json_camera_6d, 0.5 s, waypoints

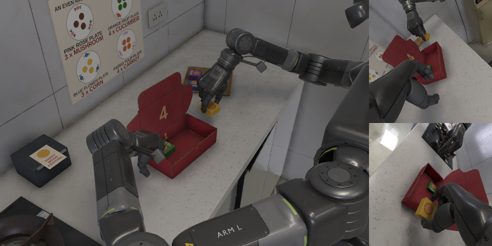R 83 -54 1136, -13 70 70, -68 45 -57, 29, tips 15 16 124, 15 75 125, 7 45 63, -10 43 56, -22 42 51. L -85 108 925, 6 70 71, -42 66 -62, 40, tips 15 -19 124, 24 -74 125, 6 -74 125, -10 -40 66, -21 -39 60. Base. Camera 777, 0 -79 -62
{"right": {"position": [0.083, -0.054, 1.136], "rotation": [0.721, 0.552, -0.419, -0.681, 0.455, -0.574], "gripper": 0.029, "thumb": [0.015, 0.016, 0.124], "index": [0.015, 0.075, 0.125], "middle": [0.007, 0.045, 0.063], "ring": [-0.010, 0.043, 0.056], "little": [-0.022, 0.042, 0.051]}, "left": {"position": [-0.085, 0.108, 0.925], "rotation": [0.906, 0.258, -0.336, -0.419, 0.661, -0.623], "gripper": 0.040, "thumb": [0.015, -0.019, 0.124], "index": [0.024, -0.074, 0.125], "middle": [0.006, -0.074, 0.125], "ring": [-0.010, -0.040, 0.066], "little": [-0.021, -0.039, 0.060]}, "base": [0.000, 0.000, 0.000]}

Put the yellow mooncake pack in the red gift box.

{"right": {"position": [-0.021, 0.037, 1.055], "rotation": [0.751, 0.532, -0.391, -0.647, 0.473, -0.598], "gripper": 0.014, "thumb": [0.016, 0.028, 0.123], "index": [0.016, 0.063, 0.123], "middle": [0.007, 0.045, 0.063], "ring": [-0.011, 0.043, 0.056], "little": [-0.021, 0.042, 0.051]}, "left": {"position": [-0.085, 0.109, 0.924], "rotation": [0.906, 0.258, -0.336, -0.419, 0.662, -0.622], "gripper": 0.039, "thumb": [0.015, -0.019, 0.124], "index": [0.024, -0.075, 0.125], "middle": [0.006, -0.075, 0.125], "ring": [-0.010, -0.040, 0.066], "little": [-0.021, -0.039, 0.060]}, "base": [0.000, 0.000, 0.000]}
